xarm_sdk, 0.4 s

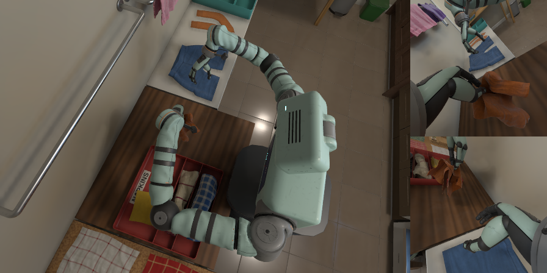R 457 -339 155, -29 20 -94, 79 60 -11, 52, tips 13 7 104, 18 72 105, 3 72 105. L 474 -106 175, -6 -4 -100, -29 96 -2, 0, tips 18 -42 101, 17 -52 105, 4 -29 98. Base. Camera 315 278 1024, 4 -38 -92, -95 -31 8
right.set_servo_cartesian([456.8, -338.9, 154.8, -173.1, -19.4, 124.6])
right.set_gripper_position(552)
right.move_thumb(12.8, 6.7, 104.0)
right.move_index(18.1, 71.7, 105.2)
right.move_middle(3.5, 71.6, 105.0)
left.set_servo_cartesian([473.9, -106.1, 174.7, -179.0, -3.8, -163.1])
left.set_gripper_position(0)
left.move_thumb(18.3, -41.9, 101.2)
left.move_index(16.5, -52.0, 105.2)
left.move_middle(4.3, -28.7, 98.5)
base.move(0.0, 0.0, 0.0)

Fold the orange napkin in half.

right.set_servo_cartesian([458.7, -326.4, 169.2, -167.3, -28.8, 115.1])
right.move_thumb(12.8, 6.4, 104.0)
right.move_index(18.0, 71.9, 105.2)
right.move_middle(3.5, 71.8, 105.0)
left.set_servo_cartesian([476.5, -89.3, 190.7, -179.0, -6.0, -154.6])
left.move_thumb(18.6, -67.2, 84.1)
left.move_index(16.6, -26.9, 92.8)
left.move_middle(4.7, -28.1, 97.0)
base.move(0.2, 0.0, 0.0)
